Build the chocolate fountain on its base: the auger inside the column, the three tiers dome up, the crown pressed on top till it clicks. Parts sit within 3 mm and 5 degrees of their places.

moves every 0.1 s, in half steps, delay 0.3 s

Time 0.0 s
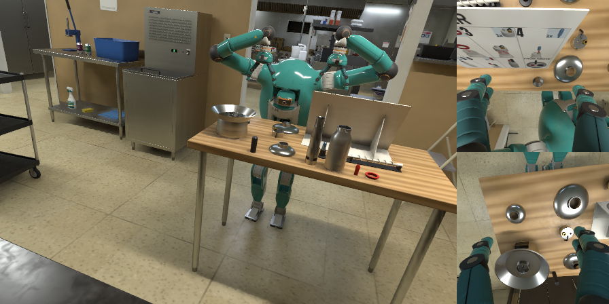C524 R552563644500600500592500461126t500425646i512574647m488574647e489537670 L635555609500600500407500538126t500575645i512426647m488426647e700531613

hold
R500492500 L501492502
R501476502498500501500e504486500 L502476503498500501500e502476508
R502458503497500502500e509472504 L500456504e504456514
R503444505e512458509 L500444504497500502500e500450512
R500448504498500501500e511456515 L502448503e499454510
R501448502e510454522 L501450502e499452514
R501456502e510456524 L501456502500500500500e498452517
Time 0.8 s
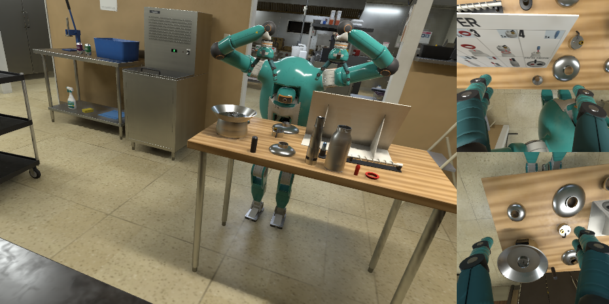C524 R552556644499600499592500461126t500425646i512574647m488574647e490533670 L635548609500600499407500538126t500575645i512426647m488426647e700526615

R500462500e512462525 L500462500e499458519
R498472497502500499500e512470528 L498472497e498462520
R497486495503500498500e512476532 L496486493502500499500e500466523
R498506492505500497500 L495504491503500498500
L498510492503500498500
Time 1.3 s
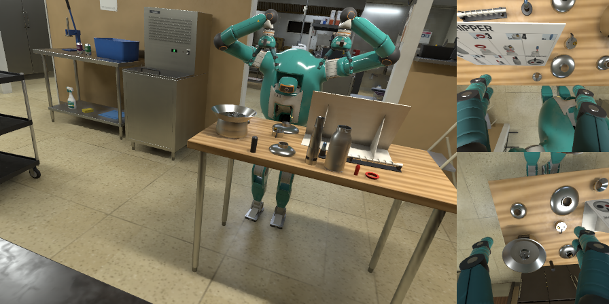C524 R552543645499600498592500461126t500425646i512574647m488574647e493521676 L635535610499600498407500538126t500575645i512426647m488426647e700514619

R498508497
R500492500
hold
B498500500
B489500498
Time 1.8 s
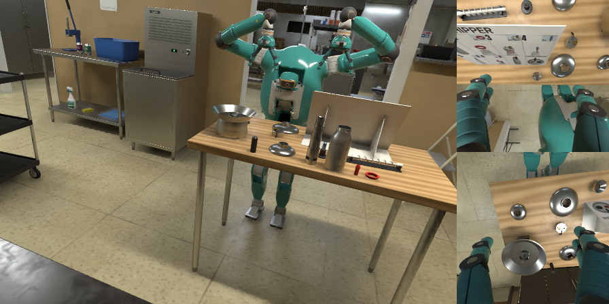C524 R551544643501600501592500461126t500425646i512574647m488574647e495519679 L635535608501600501407500538126t500575645i512426647m488426647e699511621

B474500495
B460499492
B451499490
B452499490
B462500492
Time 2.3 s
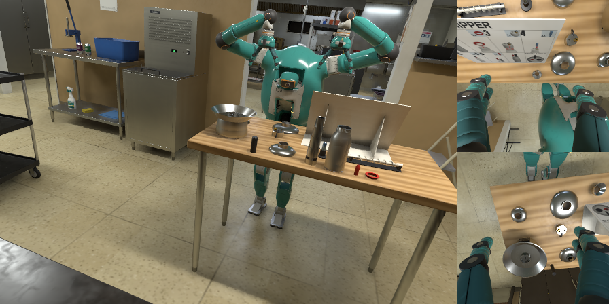C524 R553544649501600501592500460126t500425646i512574647m488574647e496519685 L636536613501600501408500539126t500575645i512426647m488426647e700510625

B478500496
B494501496
B506504489
B513509475
B517514461
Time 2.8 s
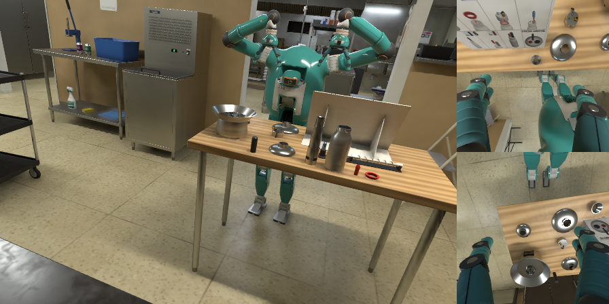C524 R560543672501600500591499458126t500425646i512574647m488574647e503519708 L642535633500600500409500541126t500575645i512426647m488426647e706510642

B521518450
L502500499 B525522440
B528524433
B530525428
B531525426
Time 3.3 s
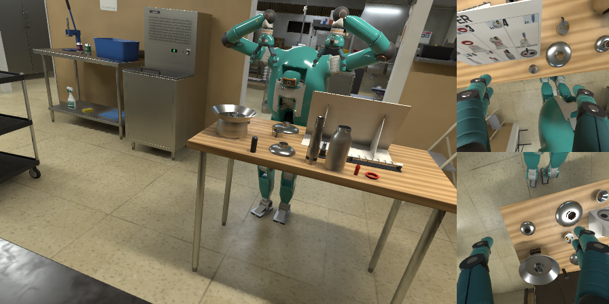C524 R553543669501600500584499446126t500425646i512574647m488574647e503519713 L629535620500600500415500553126t500575645i512426647m488426647e697510625

B531525427
B530524430
B527522436
B522519445
B518515457
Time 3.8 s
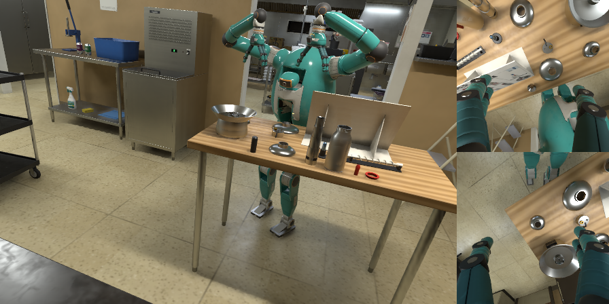C524 R540543668501600500567499425126t500425646i512574647m488574647e503519724 L600535601501600500433500574126t500575645i512426647m488426647e667510588

B513511469
B507506483
hold
hold
hold
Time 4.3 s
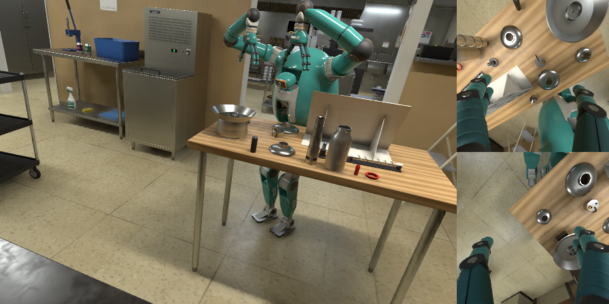C524 R532543670501600500553499415126t500425646i512574647m488574647e506519732 L580535593501600500446500584126t500575645i512426647m488426647e641510567

hold
hold
hold
hold
hold
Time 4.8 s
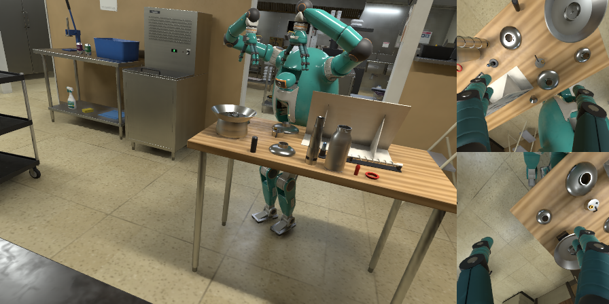C524 R532543670501600500553500415126t500425646i512574647m488574647e506519732 L579535593501600500446500584126t500575645i512426647m488426647e639510566

R500500500 L520500486501504502500t500492500i500508500m500508500e532494500
L540500470503508501500t500488500i500512500m500512500e566488501
L568500451504514502500t500489500i500511500m500511500e596488506
L589500439504518502500t500491500i500511500m500511500e620498511
L605502429506520503500t500493500i500511500m500511500e625506520
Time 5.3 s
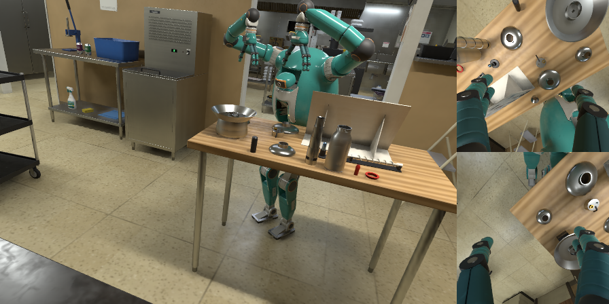C524 R532544670501600500553499415126t500425646i512574647m488574647e506519732 L582535591500600501448500585123t500571646i512431647m488431647e642510566

L610500422508520502500t500494500i500511500m500511500e622508531
L613500420505520501500t500494500i500511500m500511500
L611502421505520501500t500494500i500511500m500511500
L611498421505520501500t500493500i500511500m500511500
L613500420505520501500t500492500i500511500m500511500
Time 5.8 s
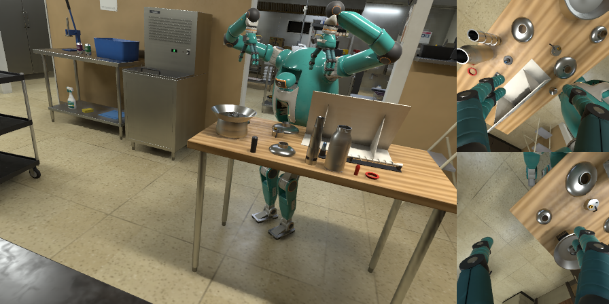C524 R532543670501600500553499415126t500425646i512574647m488574647e506519732 L608535573498600506463493593091t500557646i512448647m488448647e673510571

L613502420503522501500t500491500i500505500m500505500
L613504420503522501500t500491500i500505500m500505500e540482541
L610514422505522501500t500491500e526470540
L602532429505524501500t500496500i500501500m500501500e514468531
L569574448504524500500t500498499i500505499m500505499e508482521
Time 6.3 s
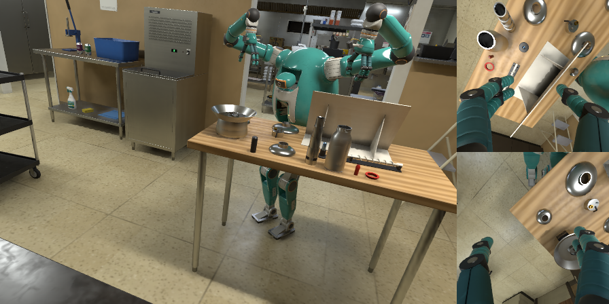C524 R532543670501600500553499415126t500425646i512574647m488574647e506519732 L639535552498599512481488597067t500546646i512462647m488462647e694509583

L539612468504522500500t500497500i500501500m500501500
L518636483506522499500t500496499i500503499m500503499
L514638487504522500500t500490498i500506499m500506499
L513636490503522498500t500498500i500499500m500499500
L511634491504520500500
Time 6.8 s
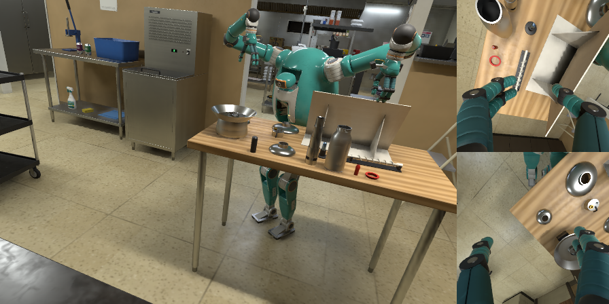C524 R532543670501600500553499415126t500425646i512574647m488574647e506519732 L659557538501598520504480598055t500538646i512466647m488466647e699504590

L510634489504518500500
L511628491504516500500
L510612497502512499500
L505594501500508500500
L503572505
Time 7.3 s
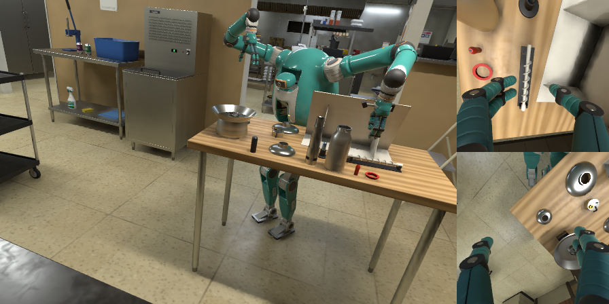C524 R532543670501600500553499415126t500425646i512574647m488574647e506519732 L663591536505597524520475595053t500535646i512465646m488465646e695508584

L501550506
L500526504
hold
L500500500
hold
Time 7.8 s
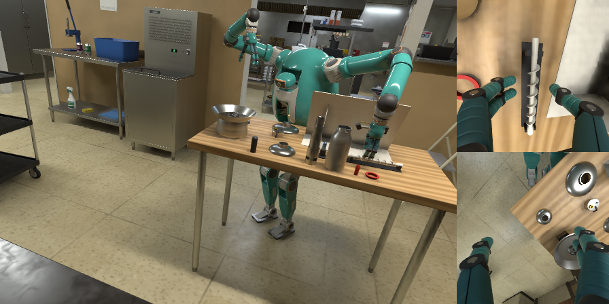C524 R532543670501600500553499415126t500425646i512574647m488574647e506519732 L664611537506597525525474593053t500536646i512465646m488465646e690514578

L502500499t500496500i500504500m500504500
L511504503t500495500i500505500m500505500
L521512504t500495500i500505500m500505500
L521522504t500495500i500505500m500505500
L514528504t500495500i500505500m500505500
L506530503t500495500i500505500m500505500
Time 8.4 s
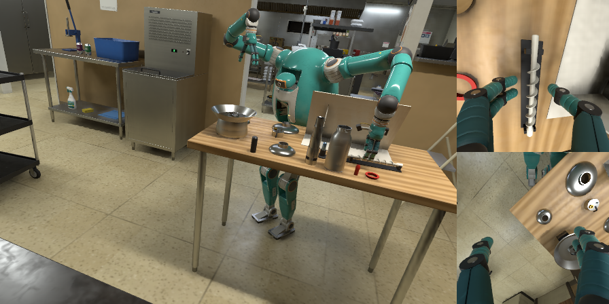C524 R532543670501600500553500415126t500425646i512574647m488574647e506519732 L666612537506597525525474593046t500532646i512468647m488468647e690514578

L502526503t500495500i500505500m500505500
L501516502t500495500i500505500m500505500
Lt500495500i500505500m500505500
Lt500495500i500505500m500505500
Lt500495500i500505500m500505500
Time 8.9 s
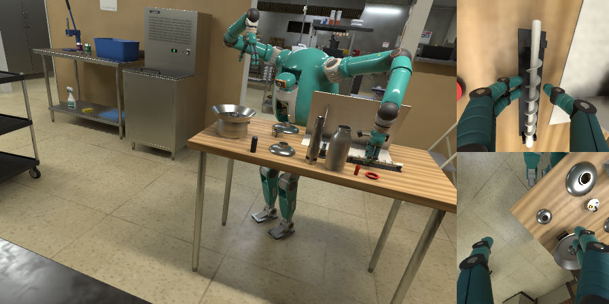C524 R532543670501600500553500415126t500425646i512574647m488574647e506519732 L668619538506597525525474593032t500525646i512475647m488475647e689516576

Lt500495500i500505500m500505500
Lt500495500i500505500m500505500
Lt500495500i500505500m500505500
Lt500495500i500505500m500505500
Lt500495500i500505500m500505500
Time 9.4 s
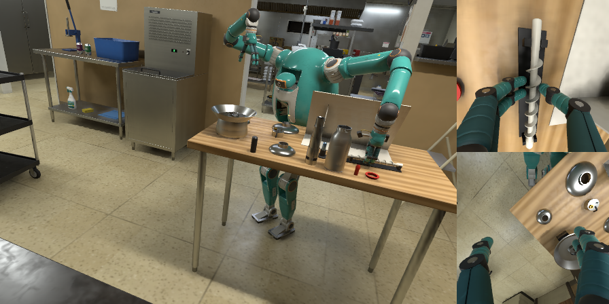C524 R532543670501600500553500415126t500425646i512574647m488574647e506519732 L669619538506597525525474593018t500517646i512483647m488483647e689516576

Lt500499500i500505500m500505500
Lt500497499i500502499m500502499
Lt500492496i500505497m500505497
Lt500486493i500507496m500508496
Lt500486493i500509496m500509496
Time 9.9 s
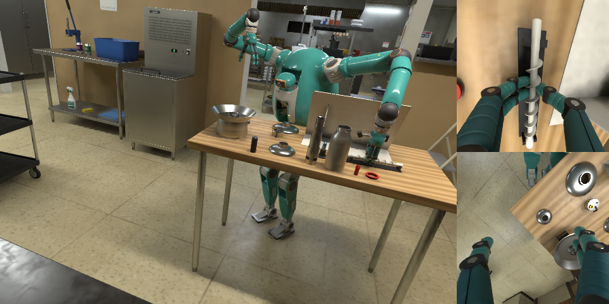C524 R532543670501600500553500415126t500425646i512574647m488574647e506519732 L669619538506597525525474593009t500514646i512488647m488488647e689516576

Lt500487495
L500490500t500488495
L500470500
L497450499
L493436500
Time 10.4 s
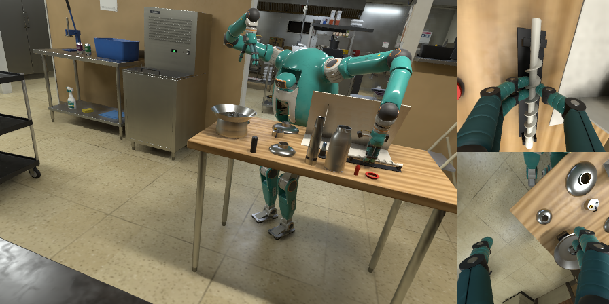C524 R532543670501600500553500415126t500425646i512574647m488574647e506519732 L669619538506597525525474593006t500511645i512488646m488488646e689516576

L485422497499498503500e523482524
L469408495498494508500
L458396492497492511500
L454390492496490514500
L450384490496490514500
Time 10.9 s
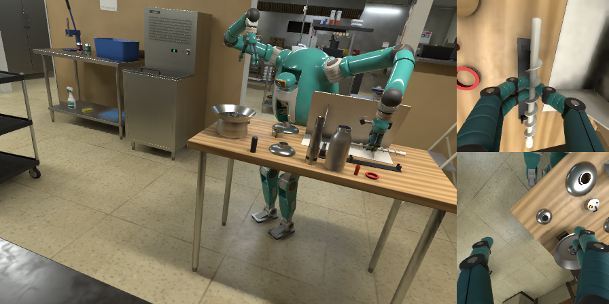C524 R532543670501600500553500415126t500425646i512574647m488574647e506519732 L665600537503597523524477594006t500511645i512488646m488488646e694510583

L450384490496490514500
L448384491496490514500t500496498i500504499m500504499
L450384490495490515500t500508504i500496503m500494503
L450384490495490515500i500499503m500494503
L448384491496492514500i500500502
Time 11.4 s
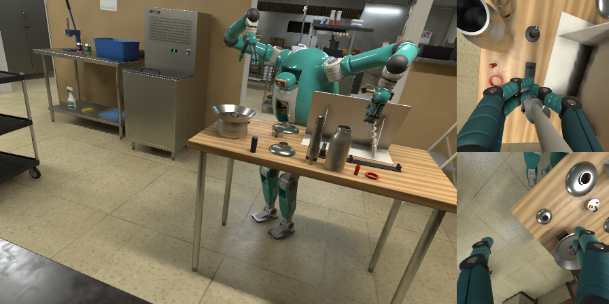C524 R532543670501600500553500415126t500425646i512574647m488574647e506519732 L652572535490598519518483597000t500503642i512494644m488494644e697507587

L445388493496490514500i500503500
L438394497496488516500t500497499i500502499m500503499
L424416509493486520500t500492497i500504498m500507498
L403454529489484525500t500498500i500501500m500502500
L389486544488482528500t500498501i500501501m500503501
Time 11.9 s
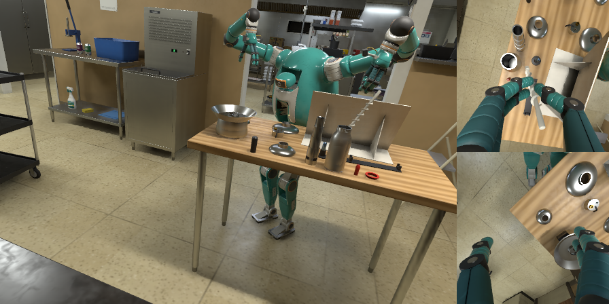C524 R532543670501600500553500415126t500425646i512574647m488574647e506519732 L637541532476596513510490599002t500510645i512494646m488489647e694507584

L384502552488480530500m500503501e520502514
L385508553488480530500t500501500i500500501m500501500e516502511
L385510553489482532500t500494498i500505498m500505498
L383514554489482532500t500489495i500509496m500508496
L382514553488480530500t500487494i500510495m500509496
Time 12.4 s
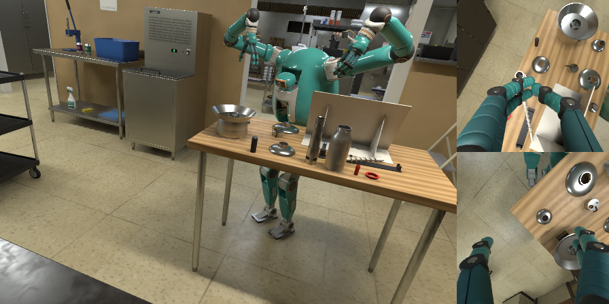C524 R532543670501600500553500415126t500425646i512574647m488574647e506519732 L609532541453588497495501600000t500506645i512495647m488494647e693507583

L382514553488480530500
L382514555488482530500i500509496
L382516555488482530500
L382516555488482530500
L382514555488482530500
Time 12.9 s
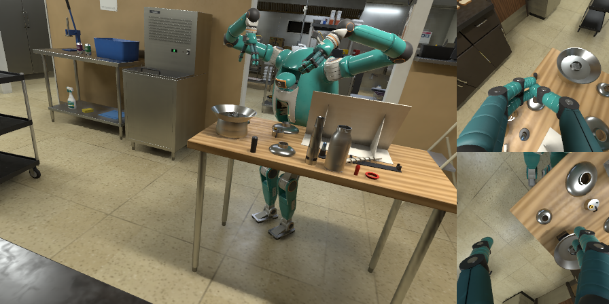C524 R532543670501600500553500415126t500425646i512574647m488574647e506519732 L578535555433571476476509597000t500503644i512497646m488496645e690508580

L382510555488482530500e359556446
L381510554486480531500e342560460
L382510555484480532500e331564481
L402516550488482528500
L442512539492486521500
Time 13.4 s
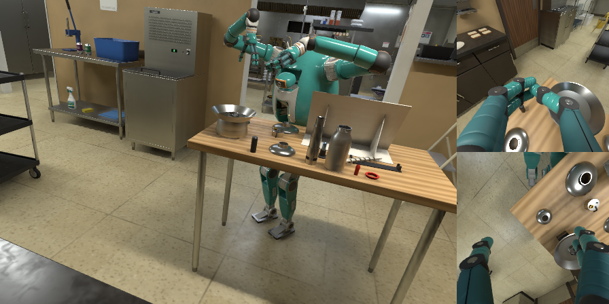C524 R532543670501600500553500415126t500425646i512574647m488574647e506519732 L545538569423547457457511590000t500503644i512497646m488496645e662521564

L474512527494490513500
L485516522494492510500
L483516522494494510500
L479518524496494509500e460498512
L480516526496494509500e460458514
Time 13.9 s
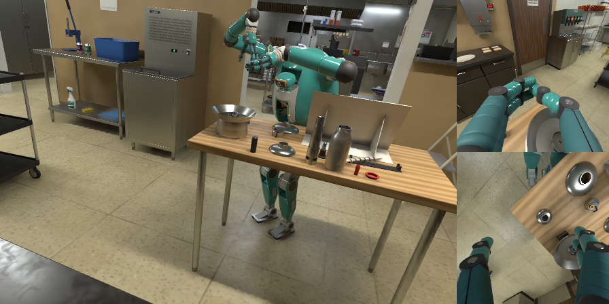C524 R532543670501600500553500415126t500425646i512574647m488574647e506519732 L527541579422527443443508582000t500503644i512497646m488496645e629533563

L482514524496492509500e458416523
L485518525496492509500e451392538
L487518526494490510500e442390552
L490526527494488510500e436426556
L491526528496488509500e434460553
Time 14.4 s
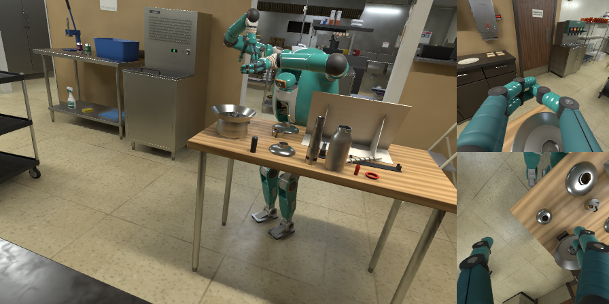C524 R532543670501600500553500415126t500425646i512574647m488574647e506519732 L522545586424517438438506578000t500503644i512497646m488496645e618527567

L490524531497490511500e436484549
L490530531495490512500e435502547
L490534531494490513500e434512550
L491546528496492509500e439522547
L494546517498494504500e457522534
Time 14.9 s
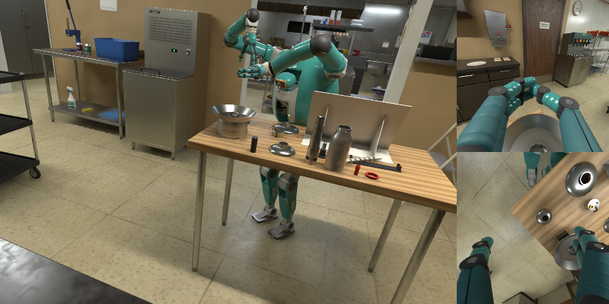C524 R532543670501600500553500415126t500425646i512574647m488574647e506519732 L519552595429505430430502571000t500503644i512497646m488496645e598510584

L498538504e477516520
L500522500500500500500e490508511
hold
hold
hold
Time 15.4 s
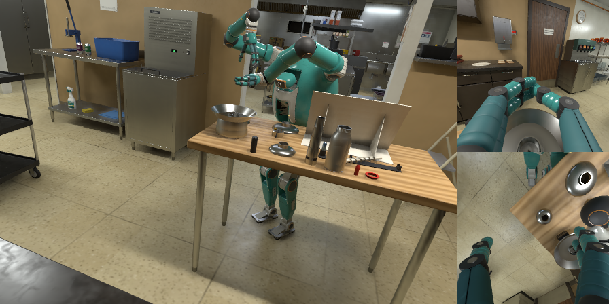C524 R532543670501600500553500415126t500425646i512574647m488574647e506519732 L517561599432500427427500568000t500503644i512497646m488496645e588514591

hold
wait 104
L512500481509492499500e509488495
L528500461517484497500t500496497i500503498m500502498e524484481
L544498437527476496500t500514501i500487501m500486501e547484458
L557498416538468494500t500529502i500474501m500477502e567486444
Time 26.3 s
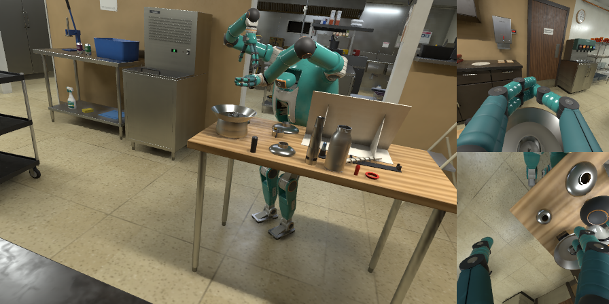C524 R532543670501600500553499415126t500425646i512574647m488574647e506519732 L518562599432501426426500568000t500503644i512497646m488496645e588515592

L569498400544462493500t500526502i500470501m500472502e584484437
L573496395546462492500t500521500m500479500e596482439
L584494402543470491500e616480441
L597486413539482491500t500506500e638478447
L611480433531502489500m500498500e667480456
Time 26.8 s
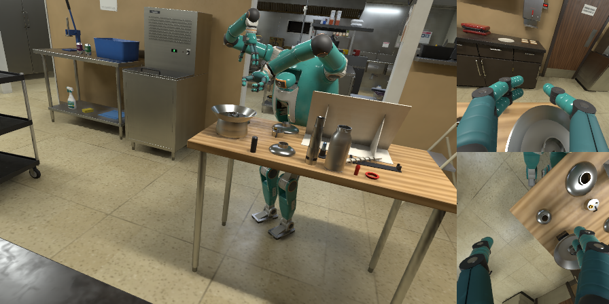C524 R532543670501600500553499415126t500425646i512574647m488574647e506519732 L533562577455529415410486542038t500528646i512473647m488473647e602510580

L620478451523518489500e692488471
L623472461520526491500
L622472463519528493500
L621476462519528493500
L622474459518528492500
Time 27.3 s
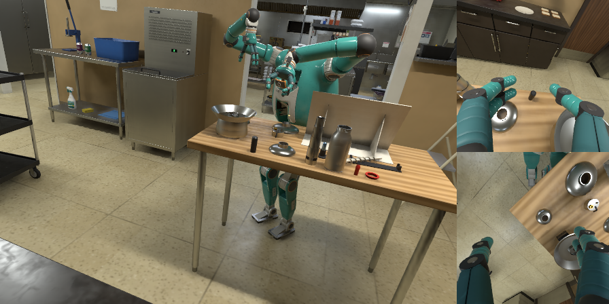C524 R532543670501600500553499415126t500425646i512574647m488574647e506519732 L562558558462557427408485536053t500536646i512465647m488465646e643506568

L624472458518528492500
L626470459518528492500e627564579
L628470458518528492500e591562569
L627474456520530491500e562552554
L625472457520530491500e538538538
